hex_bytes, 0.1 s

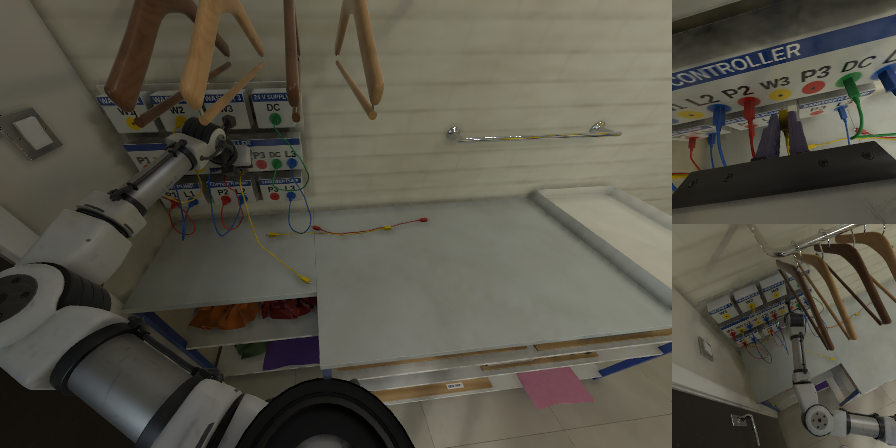R -292 336 632, -7 70 71, 99 -1 10, 12. Base. Camera 610, 0 67 74, 100 0 0

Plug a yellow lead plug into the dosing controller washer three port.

800800800800800800EEF800800800
